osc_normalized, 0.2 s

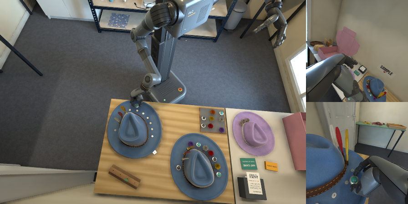R 244 -531 904, 43 -26 -86, -64 -76 -10, 14, tips 17 25 124, 25 66 125, 6 44 68, -13 41 61. L 499 76 1392, 20 -83 -52, -96 -27 5, 96, tips 17 13 122, 29 -106 123, 6 -107 125, -18 -107 121. Base. Camera 638 -725 1963, -30 26 -92, 59 81 4

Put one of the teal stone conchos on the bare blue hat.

[0.019, -0.008, -0.006, 0.000, 0.000, 0.000, 1.00, 0.000, 0.000, 0.000, 0.000, 0.000, 0.000, 0.000, 0.000, 0.000, 0.000, 0.000, 0.000, 0.000, 0.000, 0.000, 0.000, 0.000, 0.000, -1.00, 0.000, 0.000, 0.000, 0.000, 0.000, 0.000, 0.000, 0.000, 0.000, 0.000, 0.000, 0.000, 0.000, 0.000, 0.000]
